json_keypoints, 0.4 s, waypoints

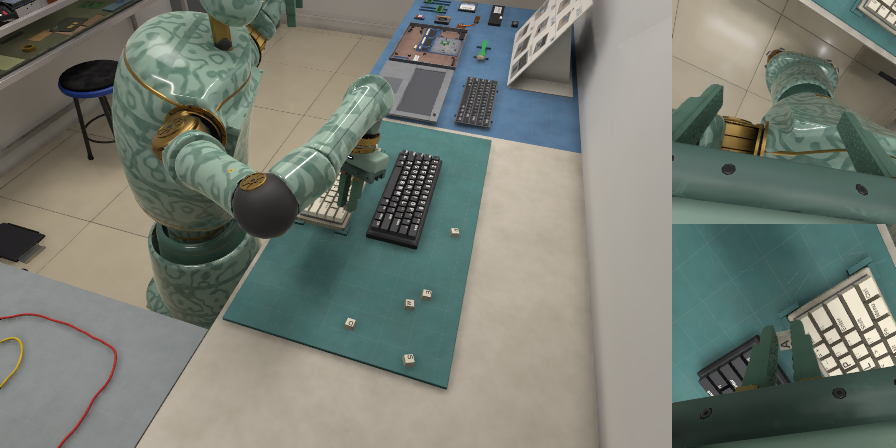R 452 -262 87, -14 -22 -96, -82 57 -1, 14. L 301 176 292, 0 0 -100, 0 -100 0, 110. Base. Camera 479 -936 697, -5 71 -70, 100 7 0
{"right": {"points": [469.1, -234.9, 202.6, 466.1, -271.3, 87.0, 437.9, -251.8, 86.7]}, "left": {"points": [301.0, 175.9, 412.3, 300.9, 110.8, 292.4, 300.6, 240.8, 292.2]}, "base": [0.0, 0.0, 0.000]}

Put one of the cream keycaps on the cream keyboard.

{"right": {"points": [464.9, -83.0, 202.7, 468.1, -117.5, 86.7, 438.6, -105.2, 86.7]}, "left": {"points": [300.9, 176.4, 412.2, 300.8, 111.1, 292.4, 300.6, 241.1, 292.1]}}
